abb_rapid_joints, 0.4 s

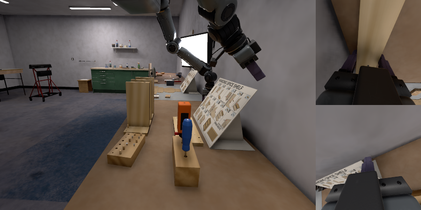R joints 55 57 -98 112 -5 -41 109, 514 -195 1182, 68 22 -70, 2 -96 -29, 0. L joints 12 27 -16 50 -35 -50 -54, 411 429 905, 2 12 -99, -100 6 -1, 64. Torso joints 781. Base. Camera 310 -794 1227, -23 93 -28, 97 25 2
T_ROB_R: MoveAbsJ [55.5,57.4,-97.5,111.7,-4.8,-40.8,109.2], vmax, fine, tool0;
T_ROB_R: g_MoveTo 0.0;
T_ROB_L: MoveAbsJ [11.8,26.7,-15.8,50.2,-34.9,-50.2,-53.6], vmax, fine, tool0;
T_ROB_L: g_MoveTo 63.6;
Set_torso [781.3];
Set_base [0.0,0.0,0.0];

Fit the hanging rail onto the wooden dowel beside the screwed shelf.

T_ROB_R: MoveAbsJ [55.4,57.3,-97.5,111.7,-4.7,-40.8,109.1], vmax, fine, tool0;
T_ROB_L: MoveAbsJ [-7.3,26.9,6.8,77.8,-56.3,-53.6,-35.6], vmax, fine, tool0;
T_ROB_L: g_MoveTo 53.6;
Set_base [-0.1,-0.1,0.0];
